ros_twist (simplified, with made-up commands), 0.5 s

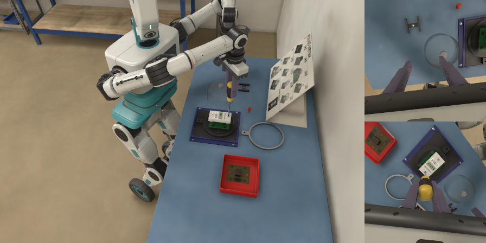R 465 43 235, 0 0 -100, -87 50 0, 29. L 320 270 181, 0 0 -100, 38 -92 0, 73. Base. Camera 829 -788 1057, -40 53 -75, 82 56 -5

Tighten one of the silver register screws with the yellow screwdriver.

right_twist: {linear: {x: -0.001, y: 0.002, z: 0.000}, angular: {x: 0.00, y: 0.01, z: -2.18}}
right_gripper: {position: 0.000}
left_twist: {linear: {x: 0.000, y: 0.000, z: 0.000}, angular: {x: 0.00, y: 0.00, z: 0.00}}
left_gripper: {position: 0.073}
cmd_vel: {linear: {x: 0.000, y: 0.000}, angular: {z: 0.000}}
